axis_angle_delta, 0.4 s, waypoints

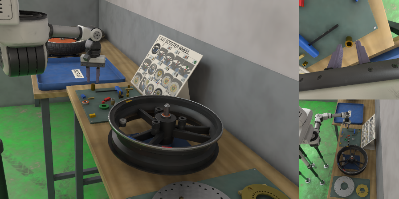R 534 495 53, 0 0 -100, -95 32 0, 32. Base. Camera 249 -801 541, 38 83 -40, 92 -38 8

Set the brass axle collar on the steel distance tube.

position: 0.1 0.0 -2.1; rotation: -0.03 -1.00 0.07 0.1
base: 0.0 0.0 0.0
